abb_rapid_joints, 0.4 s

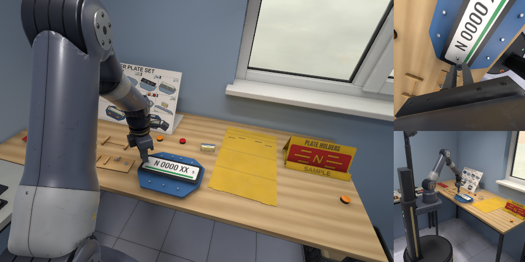R joints -11 43 92 0 45 -124, 497 88 874, 0 0 -100, -71 -71 0, 16. Torso joints 515. Base. Camera 3 -216 1426, 78 17 -60, 25 -97 5
MoveAbsJ [-11.3,43.1,91.7,0.0,45.1,-123.6], vmax, fine, tool0;
g_MoveTo 15.6;
Set_torso [514.6];
Set_base [0.0,0.0,0.0];

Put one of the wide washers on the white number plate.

MoveAbsJ [-9.7,44.7,90.0,0.0,45.2,-125.2], vmax, fine, tool0;
g_MoveTo 0.0;
Set_base [0.2,0.3,0.0];
